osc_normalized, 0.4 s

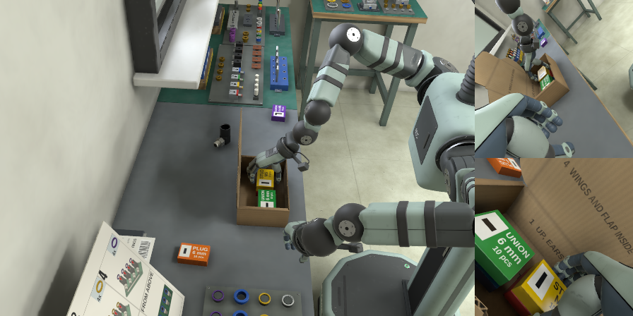R 524 18 39, 1 1 -100, 99 11 1, 60, tips 13 2 105, 18 75 106, 3 75 106, -11 75 103. L 417 334 130, 0 0 -100, -34 94 0, 24, tips 13 -21 104, 17 -58 105, 4 -58 105, -10 -58 102. Base. Camera 488 959 936, 10 -75 -66, -99 -15 3

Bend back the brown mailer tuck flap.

[-0.002, -0.002, 0.017, 0.000, 0.000, 0.000, -0.58, -0.006, 0.004, 0.000, 0.000, 0.007, 0.001, 0.000, 0.000, 0.000, 0.000, 0.000, 0.000, 0.009, -0.020, 0.000, 0.000, 0.000, 0.000, 0.38, 0.000, 0.000, 0.000, 0.000, 0.000, 0.000, 0.000, 0.000, 0.000, 0.000, 0.007, 0.000, 0.000, 0.000, 0.000]
